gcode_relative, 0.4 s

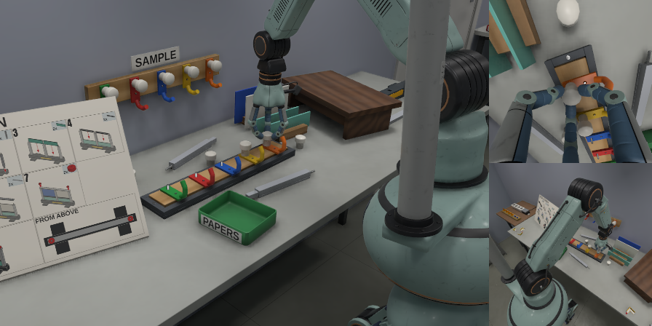R 480 -94 70, -1 0 -100, -66 75 1, 25, tips 0 -19 146, 19 10 146, -18 11 146. Base. Camera -363 905 662, 60 -65 -47, -72 -69 4

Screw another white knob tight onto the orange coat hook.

G91 G1 X0.0 Y-0.2 Z-0.1 A-0.2 B-0.4 C-51.3 S10.3
M100 (thumb) 0.0 1.2 -0.9
M100 (index) -2.3 -1.4 -1.6
M100 (middle) 1.8 -1.4 -1.6
